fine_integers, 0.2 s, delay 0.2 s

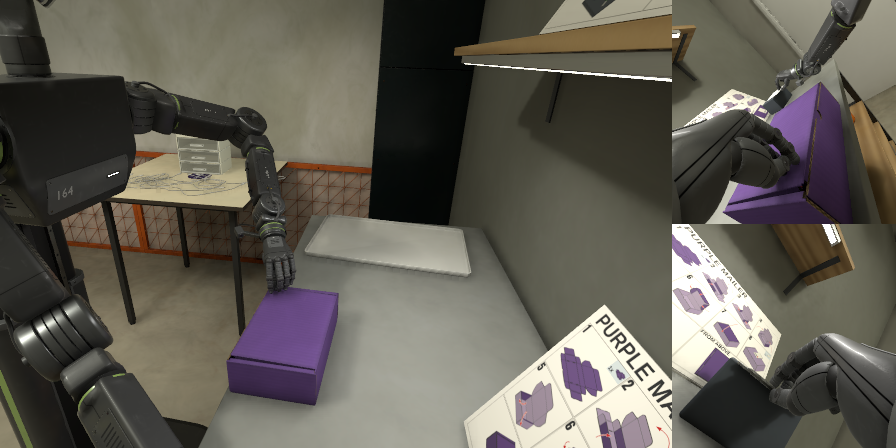R 672 -397 897, 84 -23 -50, 48 -13 87, 0, tips 13 35 104, 20 46 105, 6 47 105, -8 33 49, -18 33 44. L 434 105 908, 18 -34 -92, -42 82 -38, 0, tips 12 -47 99, 21 -44 104, 3 -43 104, -11 -42 102, -23 -44 92. Base. Camera 687 -594 1392, -15 90 -40, 98 18 3
67244,-39653,89677,17357,13335,7717,0,1310,3521,10392,2018,4619,10496,579,4730,10473,-801,3341,4908,-1784,3311,4415,43353,10481,90828,-6965,29064,-5795,0,1227,-4738,9857,2115,-4437,10445,311,-4313,10362,-1058,-4247,10240,-2346,-4402,9175,0,0,0

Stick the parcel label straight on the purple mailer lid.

67458,-39613,92223,17383,13364,7691,44,1387,4451,9984,1822,4062,10238,524,4175,10214,-802,3438,4743,-1780,3409,4344,43343,10631,89863,-7013,29128,-5636,0,780,-3844,10226,2022,-4226,10393,360,-4352,10511,-1059,-4244,10242,-2336,-4398,9176,-5,16,0
